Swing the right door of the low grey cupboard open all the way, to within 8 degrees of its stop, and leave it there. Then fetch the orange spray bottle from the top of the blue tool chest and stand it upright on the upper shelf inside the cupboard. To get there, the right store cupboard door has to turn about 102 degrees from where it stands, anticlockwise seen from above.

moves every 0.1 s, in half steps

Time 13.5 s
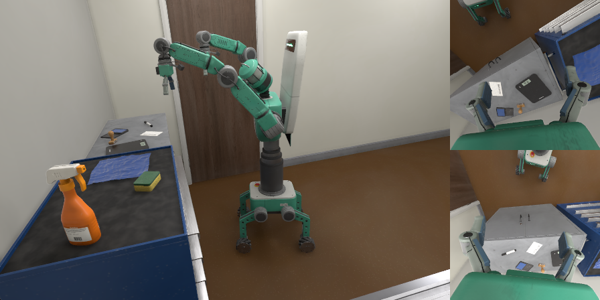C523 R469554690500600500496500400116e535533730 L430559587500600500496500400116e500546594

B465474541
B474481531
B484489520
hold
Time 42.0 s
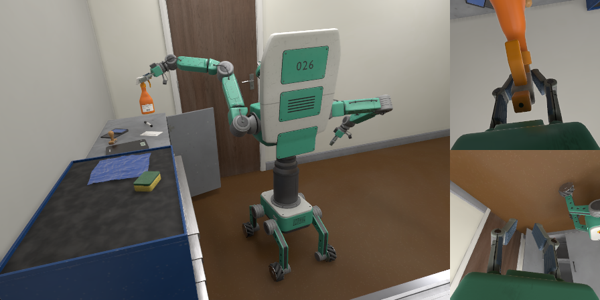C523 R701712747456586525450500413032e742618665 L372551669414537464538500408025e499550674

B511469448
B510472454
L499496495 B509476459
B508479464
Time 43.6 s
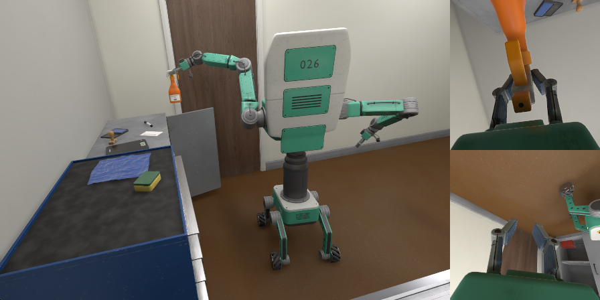C523 R740712729463587534432500427032e761618640 L402551727408537485516500401025e527550704

hold
L499516497
L499540497
L501566498
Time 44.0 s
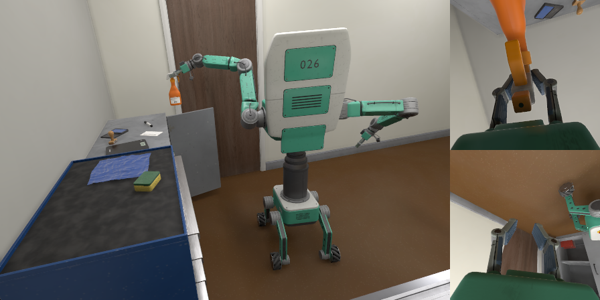C523 R740712729463587534432500427032e762618640 L402558727408537485516500401025e529552705

L501580498
L501592498
L501598498
L501602498
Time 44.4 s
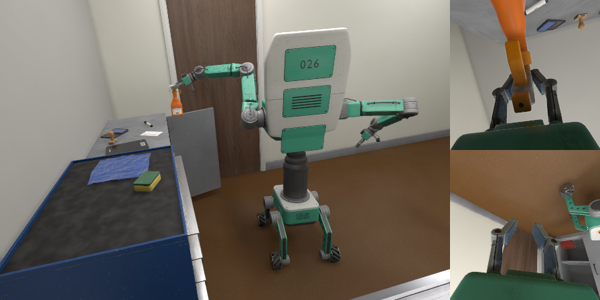C523 R740712729463587534432500427032e761618640 L402579728408537485516500401025e533558712

L501602498499500497500
L501602498
L501602498
L501602498
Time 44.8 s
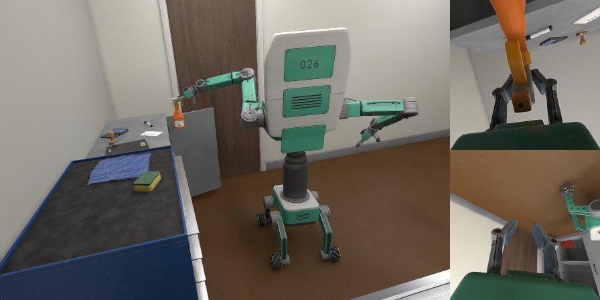C523 R740712729463587534432500427032e761618640 L402602728408537485516500401025e534568719

L501602498
L501602498
L501600498
L501602498501502498500
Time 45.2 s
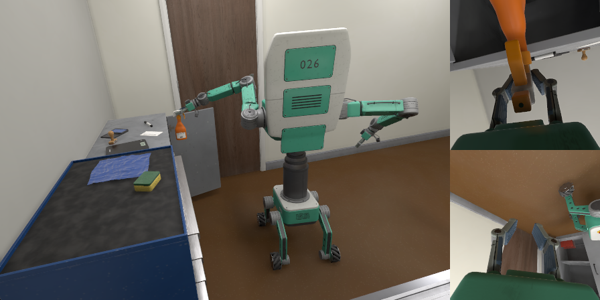C523 R740712729463587534432500427032e761618640 L402626728408537486516500401025e533582727

L502602497
L501600498
L501602498498500499500
L498602499
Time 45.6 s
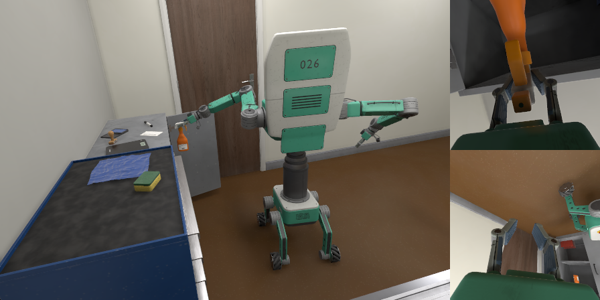C523 R740712729463587534432500427032e761618640 L403649728408537486515500401025e532598732

L497602498
L486598497
L473594494
L452584491
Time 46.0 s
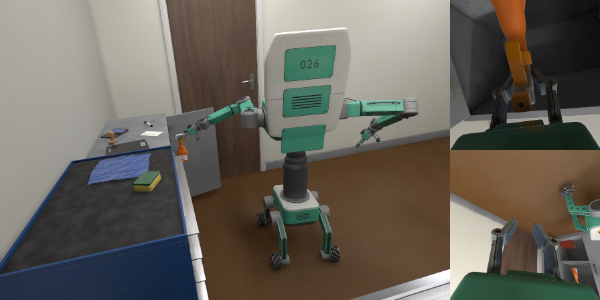C523 R740712729463586534432500427032e761618640 L398671728408537486515500401025e528618734

L434570490
L420546487
L414528485
L416510486
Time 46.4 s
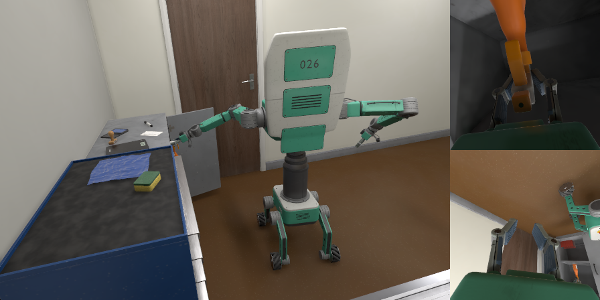C523 R740712729463586534432500427032e761618640 L383681726408537486515500401025e511630732

L418500486
L422494488
L426494488
L433494489
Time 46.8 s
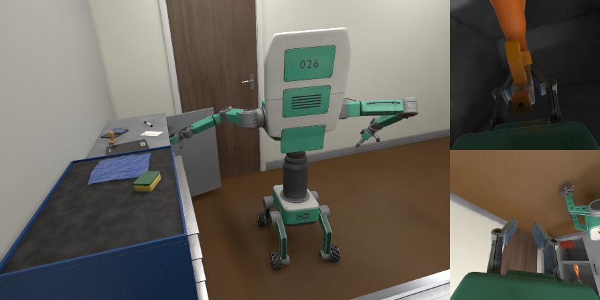C523 R740712729463587534432500427032e761618640 L364682723408537486515500401025e495632727

L437492489
L443492491
L448492491500502500500
L456494493
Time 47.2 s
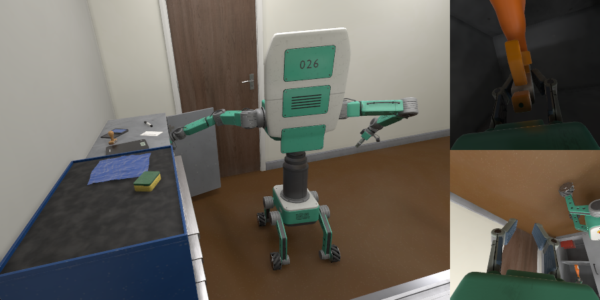C523 R740712729463587534432500427032e761618640 L351683721408537486515500401025e482634720

L463498493
L471506495
L481514494
L492516498
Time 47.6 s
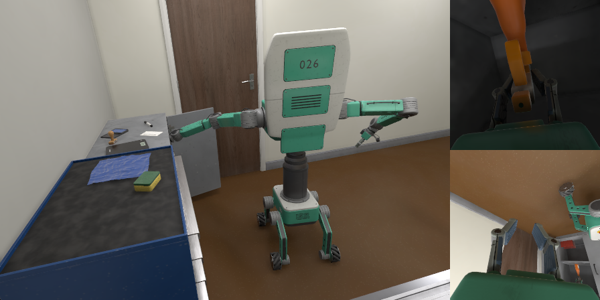C523 R740712729463587534432500427032e761618640 L345686720408537487514500401025e475638715

L501514498
L504508498
L504504498
L503502499
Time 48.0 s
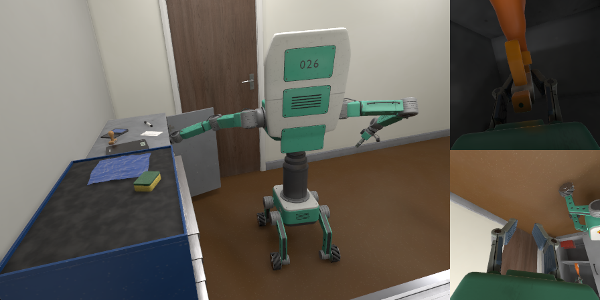C523 R740712729463587534432500427032e761618640 L346688720408537487514500401025e474642713

hold
hold
hold
L500504500501500498539
hold
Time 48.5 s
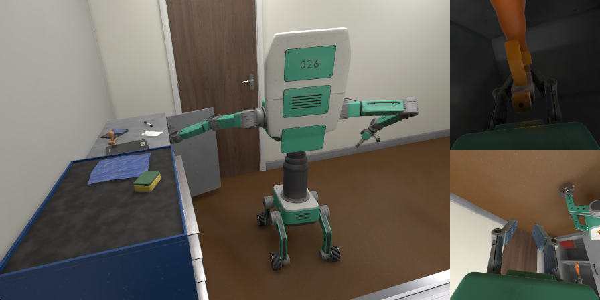C523 R740712729463586534432500427032e761618640 L346688720408537487514500401025e474642713

hold
hold
L502498497500500500500
hold
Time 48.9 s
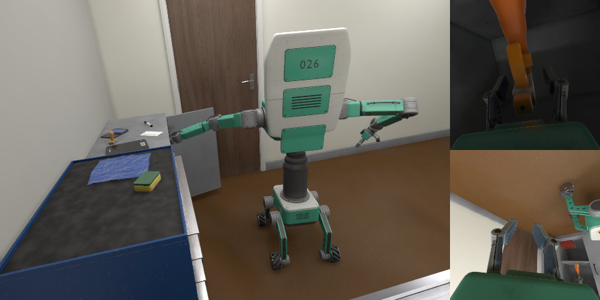C523 R740712729463587534432500427032e761618640 L346689720408538487514500401064e474642713

L512494500
L530492503
L555488508
L575482510
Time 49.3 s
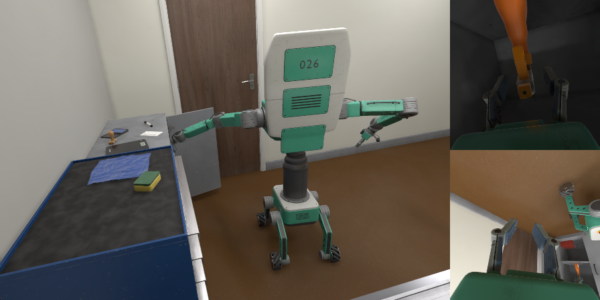C523 R740712729463587534432500427032e761618640 L354688722408538487514500401064e481639719

L591480510
L601480512
L603480513
L600480514
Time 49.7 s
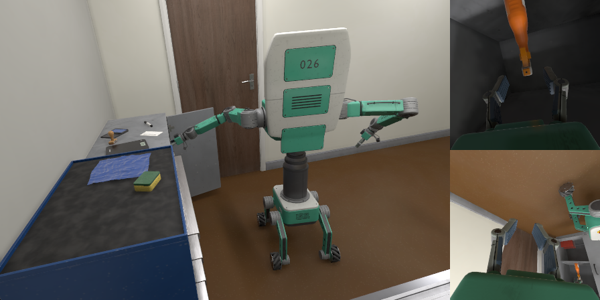C523 R740712729463587534432500427032e762618640 L376684725408538487514500401064e501633729

L594482512
L582484510
L569486507
L556488507
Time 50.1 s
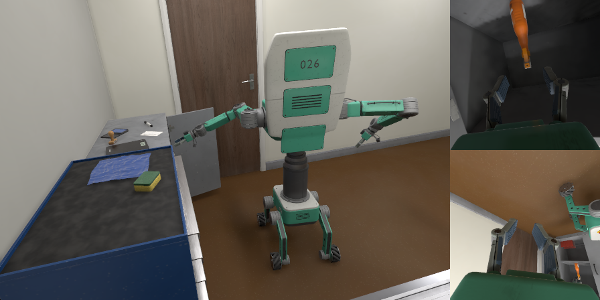C523 R740712729463587534432500427032e761618640 L393681727408538487514500401064e520629733

L536492505
L513496501
L501500498
hold
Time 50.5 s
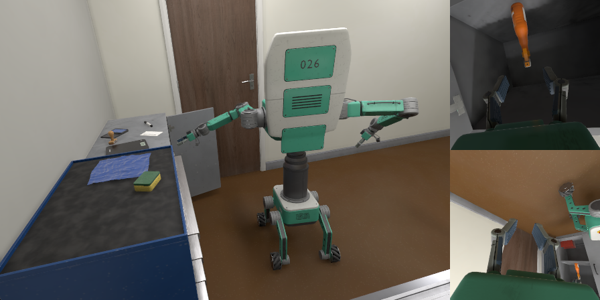C523 R740712729463586534432500427032e761618640 L397680728408538487514500401064e525628734

hold
hold
hold
L498500499
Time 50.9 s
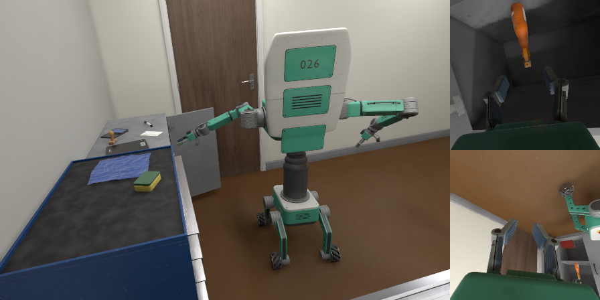C523 R740712729463586534432500427032e761618640 L397680728408538487514500401064e525628734

hold
hold
hold
hold
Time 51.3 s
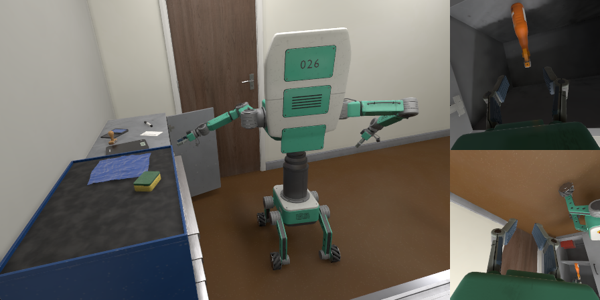C523 R740712729463586534432500427032e761618640 L397680728408538487514500401064e525628734

done
